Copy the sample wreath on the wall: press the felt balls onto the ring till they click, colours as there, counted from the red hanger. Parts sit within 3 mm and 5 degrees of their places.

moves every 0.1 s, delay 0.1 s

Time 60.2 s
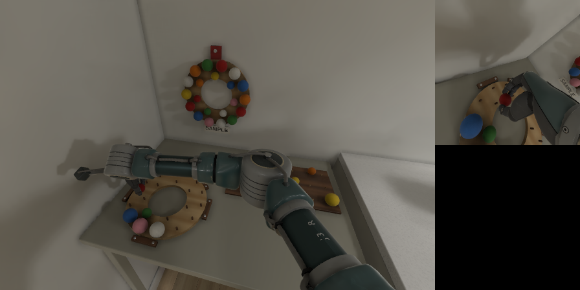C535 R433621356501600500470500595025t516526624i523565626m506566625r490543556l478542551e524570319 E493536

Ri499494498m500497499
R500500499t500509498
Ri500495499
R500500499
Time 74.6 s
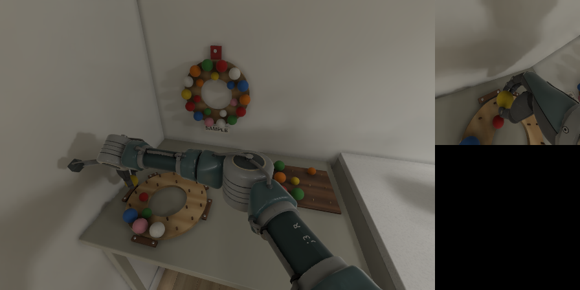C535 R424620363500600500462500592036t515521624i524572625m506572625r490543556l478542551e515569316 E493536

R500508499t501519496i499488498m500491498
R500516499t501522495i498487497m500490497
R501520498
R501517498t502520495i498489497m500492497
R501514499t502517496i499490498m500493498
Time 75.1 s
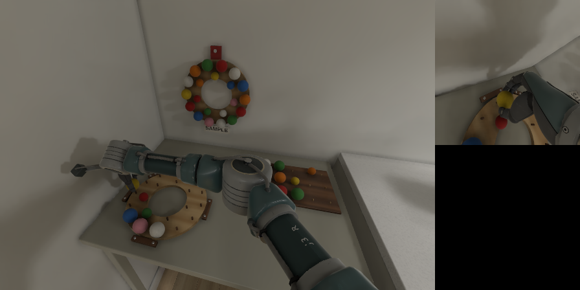C535 R424625363500600500462500592035t514521624i524572625m506571625r490543556l478542551e515572316 E493536

R500512499t503521495i499489498m500491498e496504499
R500512499t504535488i498481495m500484495r500500501
R500512499t505543482i497476492m499479492
R500511499
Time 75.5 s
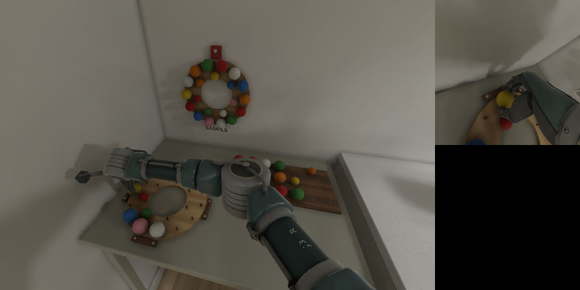C535 R424630363500600500462500592035t515522624i524572625m506571625r490543556l478542551e514574315 E493536

R500514499t505544481i497475492r500501499
R501514499t505542483i498477493
R501513499t505539485i498478494m500481493
R501507499t504535487i498481495m500483494
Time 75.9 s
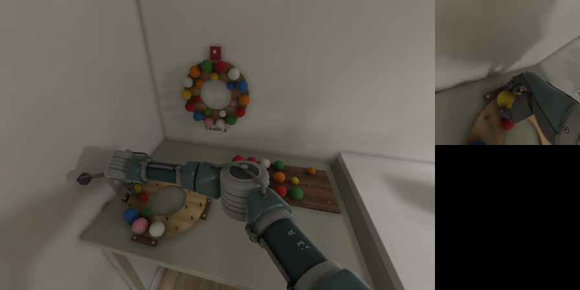C535 R423631364499600501461499592034t514522624i524571625m505570625r490543556l478542551e513575316 E493536

R501502499t503531490i498483496m501485495
R501499499t503528491i499484496m501487495
R501496498t503527492i499485496m500488496
Rt502525493i498486497m500489496
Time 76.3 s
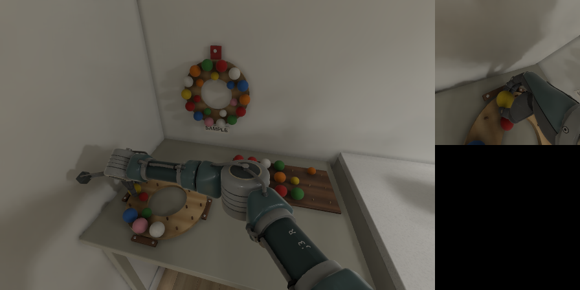C535 R424631363500600500462500592035t515522624i524571625m506571625r490543556l478542551e514574315 E493536

Rt502524494i498487497m500489497
Rt502524494
hold
hold
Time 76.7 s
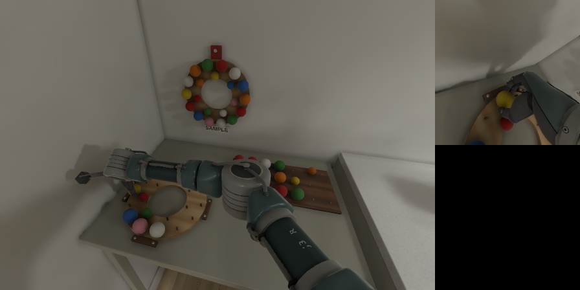C535 R424630363500600500462500592035t515521624i524572625m506571625r490543556l478542551e514574315 E493536

R500500499t501514497i499492499m500493498
R500502499t500501500i500499500m500499500
Rt500499500i500501500m500501500
Rt500499500i500502500m500502500
Rt500499500i500502500m500502500
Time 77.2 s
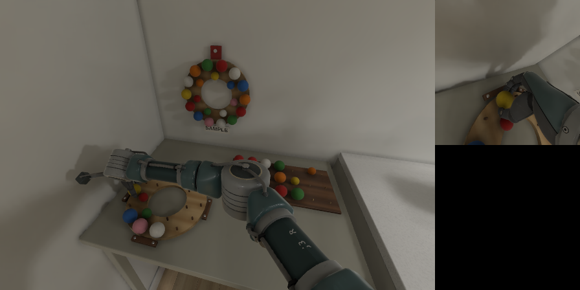C535 R424631363500600500462500592040t515519625i525574626m507573625r490543556l478542551e514574315 E493536

R501499499t500498500i500502500m500503500
R500493499t500493500i500507500m500507500r500499502l500499501
R501484499i499506500r500500504l500500503
R505473501t500496500r500499504l500499504
R512467504r500497504l501497504e512482506
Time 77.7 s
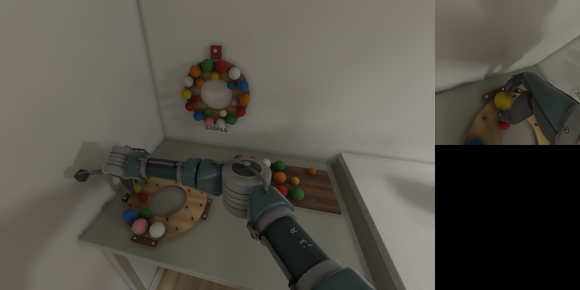C535 R424627363500600500462500592052t515513625i524580626m507580626r490543559l478541553e515573316 E493536

R523472509500501500500t500501500r500497504l501498505e520482508
R533481513500502500500r500498504
R544490518500503500500r500500502
R551494520500503500500r500500502
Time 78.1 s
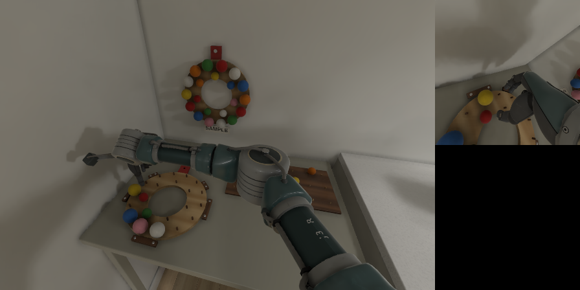C535 R434617368500600500463500593052t515513625i524580626m507580626r490539564l479539559e522567319 E493536

R555498522500503500500l500500501
R555499522r500501502e544501502
R554500522500502500500e541500500
R554499522500503500500e539499498
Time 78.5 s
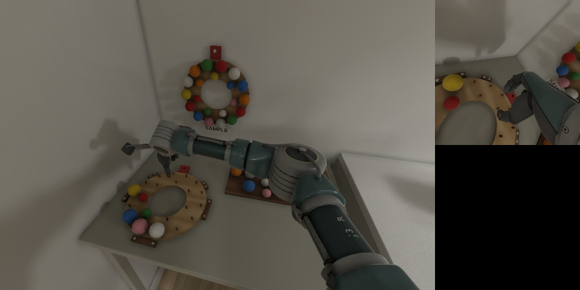C535 R456617377500600500466500594052t515513625i524580626m507580626r490540566l478539560e540568320 E493536

R553499521e537501496
R553499522500503499500e534498495
R554499522500503499500
R554499522500503500500
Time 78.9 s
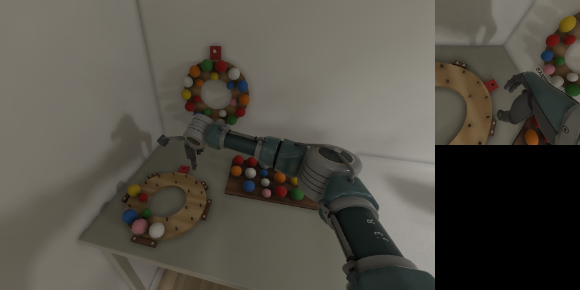C535 R477616386500600500470500596052t515513625i524580626m507580626r490540566l478539560e555567319 E493536

R554499521500502500500
R553500521500502500500
R553499522500503500500e521500493
R552500522500503500500e519497493
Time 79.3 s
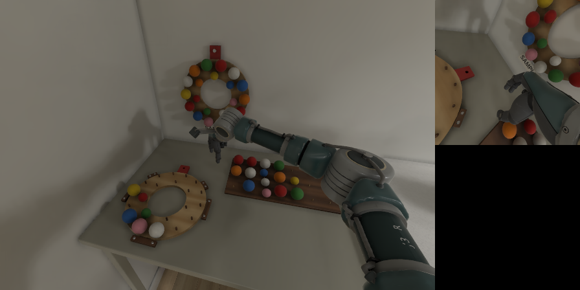C535 R499616396500600500473500596052t515513625i524580626m507580626r490540566l478539560e567567316 E493536

R548501519500503500500
R540504516
R529509511500502500500
R518512507501502499500
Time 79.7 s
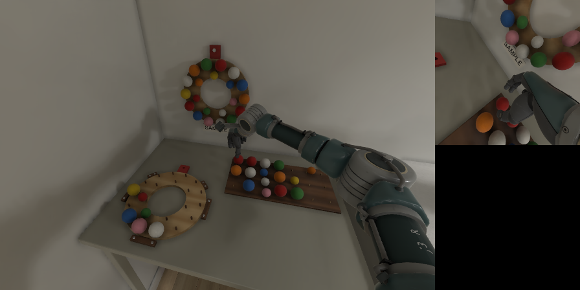C535 R517617404500600499476500597052t515513625i524580626m507580626r490540566l478539560e574567314 E493536

R509509503
hold
hold
hold
hold
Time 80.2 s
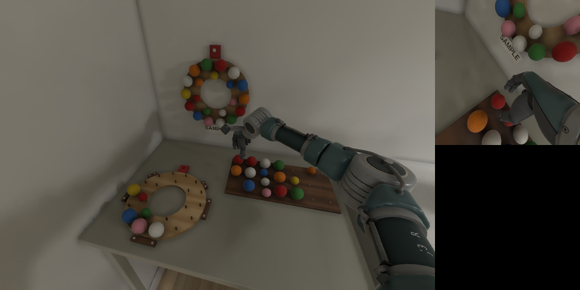C535 R521620405500600500478500598052t515513625i524580626m507580626r490540566l478539560e575568313 E493536

hold
R498499498
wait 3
R500511501
R501522503
R501526503
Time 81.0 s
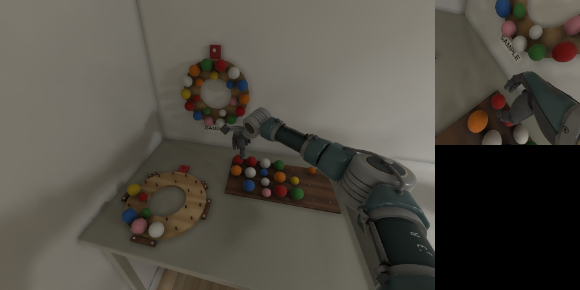C535 R521621406500600500478500598052t515513625i524580626m507580626r490540566l478539560e575569313 E493536

R499520501
R499512499
R499507498t500503500i500497500m500497500
R500503498t500505500i500495500m500495500
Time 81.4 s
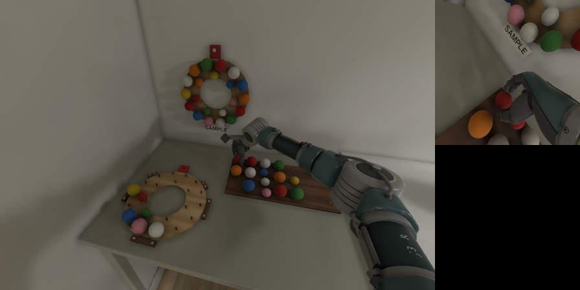C535 R521630406500600500478500598052t515513625i524580626m507580626r490540566l478539560e573573313 E493536

Rt500505500i500495500m500495500
R499500499t500505500i500494500m500495500
Rt500504500i500495500m500496500
Rt500502499i500498499m500498499
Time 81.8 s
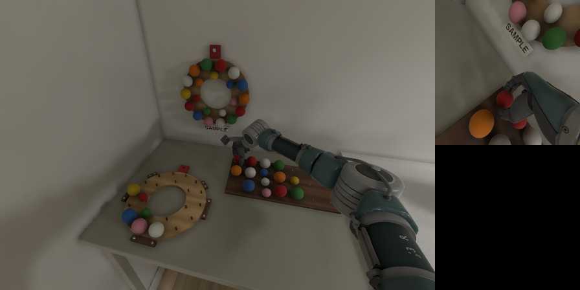C535 R521631406500600500478500598041t515519625i524575626m507574626r490540566l478539560e573574313 E493536

R499498498t500508499i500496499m500497499r500500498l501500499
R500492498t501515497i499493499m500494498r500500497l501500497
R499483498t501517497i499492499m499492498r500500497
R495470496500499500500t501517496i499490498m499491498r500500497l501500497e501487501
